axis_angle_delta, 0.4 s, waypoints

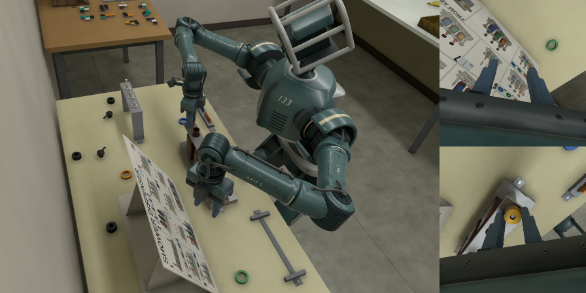R 356 -137 147, 0 0 -100, -62 -79 0, 26. L 470 292 231, 1 0 -100, -53 85 0, 47. Base. Camera 724 798 995, -34 -64 -69, -92 39 9

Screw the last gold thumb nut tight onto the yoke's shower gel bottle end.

right position: 0.2 0.0 -0.2; rotation: 0.00 -0.01 -1.00 44.5; gripper: 0.0
left position: 0.1 0.0 -0.1; rotation: -0.03 0.98 0.21 0.1
base: 0.0 0.0 0.0
